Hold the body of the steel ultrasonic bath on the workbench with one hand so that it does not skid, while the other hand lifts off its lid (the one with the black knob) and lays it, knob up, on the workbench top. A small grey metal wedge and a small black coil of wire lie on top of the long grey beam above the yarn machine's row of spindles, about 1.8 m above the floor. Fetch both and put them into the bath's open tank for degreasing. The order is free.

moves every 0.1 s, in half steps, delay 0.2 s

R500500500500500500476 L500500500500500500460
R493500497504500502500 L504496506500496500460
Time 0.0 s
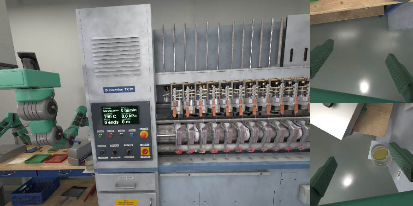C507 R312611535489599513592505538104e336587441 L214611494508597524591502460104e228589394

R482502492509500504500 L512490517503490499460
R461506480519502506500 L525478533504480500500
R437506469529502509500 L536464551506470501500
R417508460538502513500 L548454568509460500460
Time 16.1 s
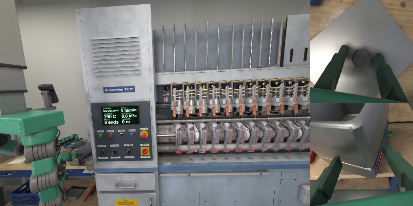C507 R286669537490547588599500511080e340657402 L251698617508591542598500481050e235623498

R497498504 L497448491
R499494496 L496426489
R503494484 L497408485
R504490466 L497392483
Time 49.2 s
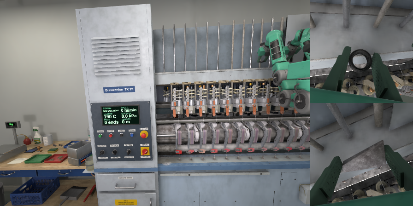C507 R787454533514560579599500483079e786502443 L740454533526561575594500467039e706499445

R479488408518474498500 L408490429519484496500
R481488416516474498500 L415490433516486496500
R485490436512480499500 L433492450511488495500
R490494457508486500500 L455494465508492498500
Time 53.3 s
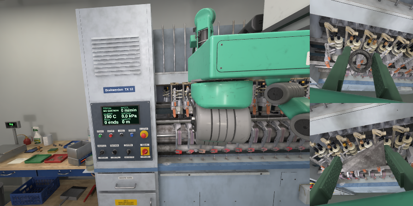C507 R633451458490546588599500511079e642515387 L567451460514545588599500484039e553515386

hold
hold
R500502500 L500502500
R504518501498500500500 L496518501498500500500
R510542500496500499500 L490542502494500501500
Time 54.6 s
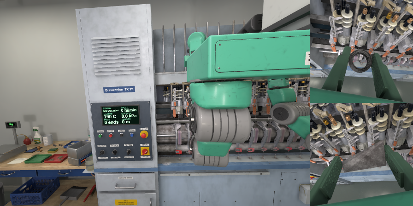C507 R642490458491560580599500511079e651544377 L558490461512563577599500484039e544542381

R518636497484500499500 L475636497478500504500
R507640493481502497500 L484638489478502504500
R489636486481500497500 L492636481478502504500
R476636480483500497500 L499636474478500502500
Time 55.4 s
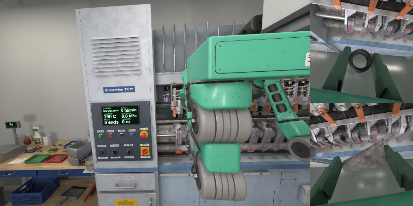C507 R642546454493578563599500511079e651576359 L552547456509584554599500483039e540570362

R469630477483500497500 L507632470478500504500
R472620479486500499500 L507620470480502504500
R478592482488500500500 L504592477484500503500
R486562488492500499500 L501564486490500502500
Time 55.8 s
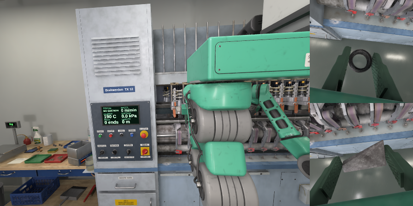C507 R636573449494584554599500511079e650588348 L553574449507591541599500483039e540581352

R495528495 L503528493
R498510498 L502510498
hold
hold
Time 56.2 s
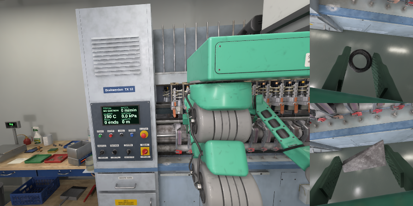C507 R633584447495587550599500511079e650591345 L554585446506593536599500483039e539584349

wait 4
L500498502
hold
hold
hold
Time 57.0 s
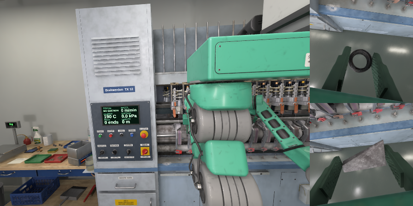C507 R633584447495587550599500511079e650591345 L554585447506593536599500483039e539584350

E501502
E506518
E516547
E527582
E536610
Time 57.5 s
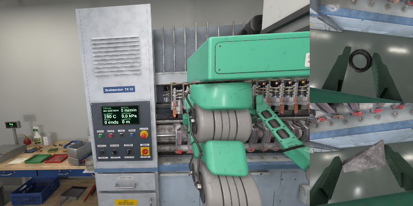C507 R633584447495587550599500511079e650591345 L554585447506593536599500483039e539584350

E540624
E539620
E531597
E520562
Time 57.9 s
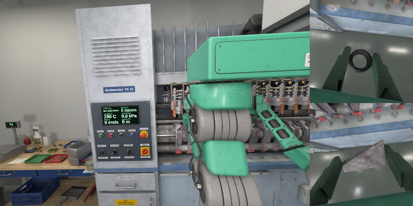C507 R633584447495587550599500511079e650591345 L554585447506593536599500483039e539584350

hold
hold
hold
hold
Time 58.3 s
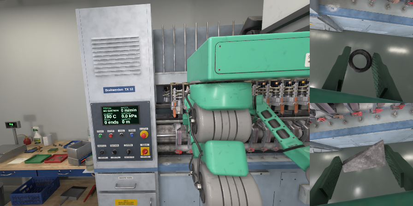C507 R633584447495587550599500511079e650591345 L554585447506593536599500483039e539584350

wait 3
R500504500 L500506500
R500514500e500510498 L500516500e500510498
R500528500e500524498 L500528498e500524500
R500540500e500538498 L500538498e500536502
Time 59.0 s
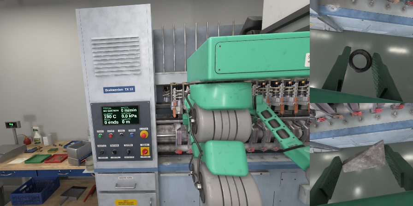C507 R633585447495587550599500511079e650591345 L554586447506593536599500483039e539584349

R500548500e500546498 L500548500e500544500
R500552500e500548496 L500552500e500548500
R500552500e500550498 L500552500e500550500
R500550500e500550500 L500550500e500548502
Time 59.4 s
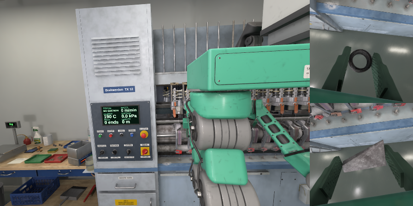C507 R633595447495587550599500511079e651600344 L554596447506593536599500483039e539593349

R500548500e500550500 L500550502e500548502
R500548500e500548500 L500548500e500546502
R500546500e500546500 L500544500e500544502
R500544500e500544500 L500544500e500544502
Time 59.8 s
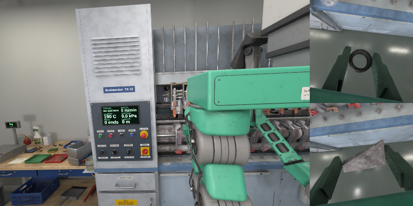C507 R633604447495587550599500511079e651610344 L554605447506593536599500483039e539604349

R502544500e500544500 L500546500e500544502
R502544500e500544500 L500544500e500544502
R500542500e500544502 L500542500e500542502
R500544500e500544500 L500544500e500544502
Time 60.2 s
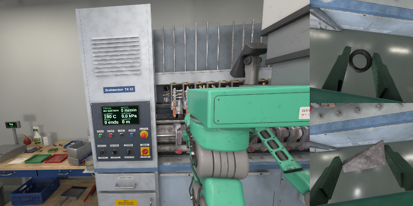C507 R634614447495587550599500511079e651619344 L554614447506593536599500483039e539613349

R500544500e500544500 L500544500e500544502
R500544500e500544500 L500544500e500542502
R500542500e500544502 L500542500e500542500
R500540500e500542502 L500540500e500540502
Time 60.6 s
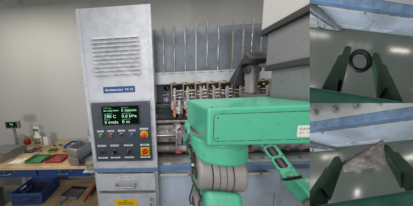C507 R634624447495587550599500511079e651629344 L554624447506593536599500483039e539622349

R500532500e500538504 L500532500e500536504
R500522500e500528506 L500522500e500528506
L500510500
hold
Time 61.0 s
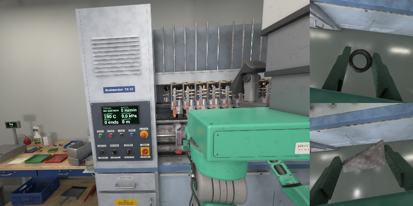C507 R634630447495587550599500511079e650636344 L554631447506593536599500483039e539629349

L500500500498500500500
hold
hold
hold
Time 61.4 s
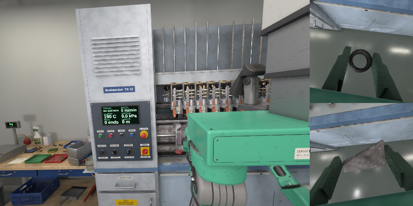C507 R634631447495587550599500511079e650637345 L554631447506593535599500483039e539629350

hold
B500503500
B500508500
B500513500
B500517500
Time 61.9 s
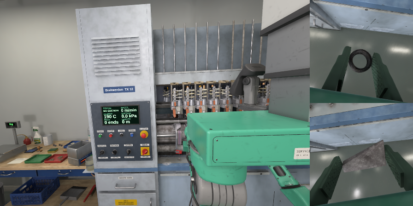C507 R632631447495587550599500511079e649637345 L553631447506593535599500483039e538629350

B500520500
B500525500
B500529500
B499533500
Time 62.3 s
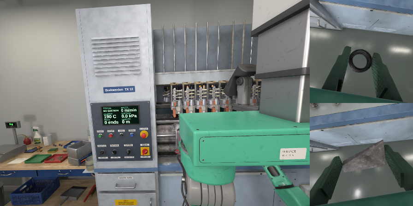C507 R622631448495587550599500511079e641637345 L542631447506593535599500483039e529629350

B499536501
R500500500 B500540501
B500543500
B500547500
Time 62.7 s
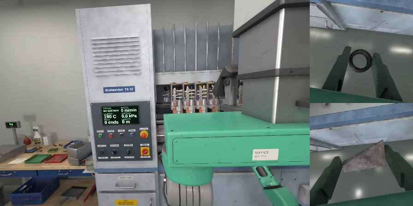C507 R608631448495587550599500511079e625637345 L528631447506593535599500483039e514629350

B499550500
B499553500
B500556500
B500559501
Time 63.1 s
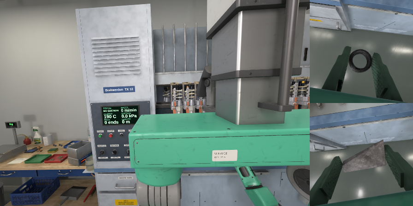C507 R587631448495587550599500511079e604637346 L507631448506593535599500483039e493629351

B500562501
B499565500
B499567500
B499569500
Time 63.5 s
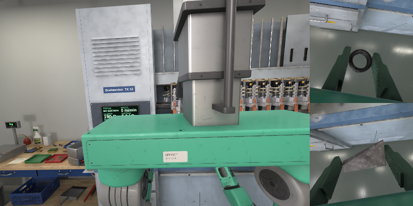C507 R560631449494587550599500511079e577637346 L480631448506593535599500483039e466629351

B500570501
B500572501
B499572500
B499574500
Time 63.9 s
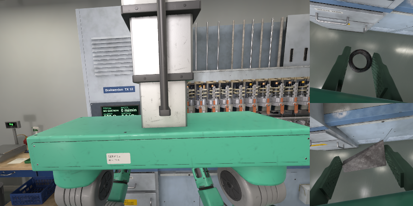C507 R526631450494587550599500511079e547637347 L446631449506593535599500483039e436629352

B499575500
B499576501
B499577501
B500575501
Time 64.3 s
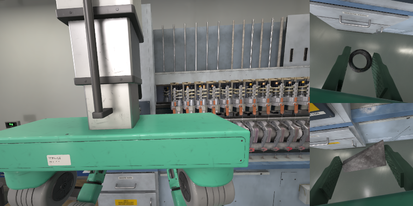C507 R497631450494587550599500511079e514637348 L417631449506593535599500483039e403629352

B500577500
B500576500
B499577500
B499576501
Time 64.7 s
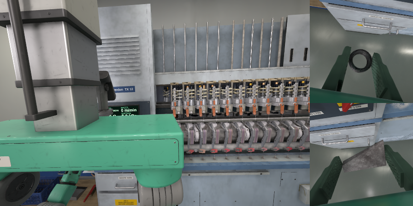C507 R464631451494587550599500511079e482637349 L384631450506593535599500484039e371629353

B499574501
B499573500
B500571500
B500570500
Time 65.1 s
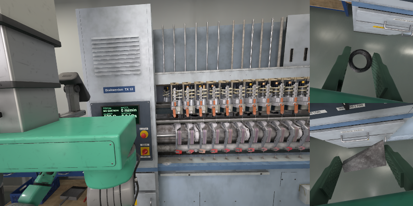C507 R431631452494587550599500512079e449637349 L352631450506593535599500484039e338629353

B499568501
B499567501
B499564500
B500561500
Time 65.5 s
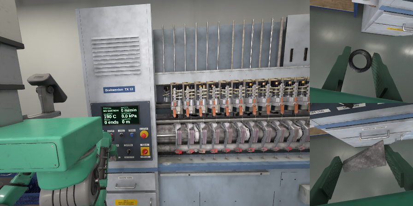C507 R401631452494587550599500512079e420637350 L322631451506593535599500484039e309629354

B500558500
B500556501
B499554500
B499551500
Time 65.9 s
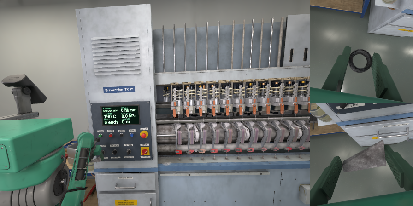C507 R376631453494587550599500512079e394637350 L296631451506593535599500484039e283629354

B500547500
B500543501
B500540501
B499537500
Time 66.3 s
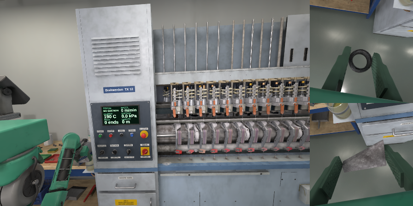C507 R353631453494587550599500512079e374637350 L273631451506593535599500484039e262629354

B499532500
B500528500
B500524500
B500520500
